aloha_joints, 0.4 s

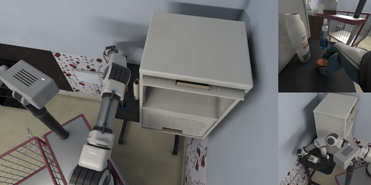R joints -42 75 29 59 147 -100 45, 668 336 745, 29 -39 -88, -80 -60 0, 27, tips 15 26 124, 24 68 125, 6 68 125, -10 40 63. Camera 381 -267 1813, 28 42 -86, 83 -56 0
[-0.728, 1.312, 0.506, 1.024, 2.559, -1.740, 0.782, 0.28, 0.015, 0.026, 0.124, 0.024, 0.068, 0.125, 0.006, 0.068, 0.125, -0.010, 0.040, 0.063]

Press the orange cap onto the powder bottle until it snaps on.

[-0.721, 1.226, 0.518, 1.122, 2.516, -1.737, 0.736, 0.12, 0.019, 0.062, 0.108, 0.021, 0.049, 0.119, 0.005, 0.049, 0.118, -0.010, 0.041, 0.059]
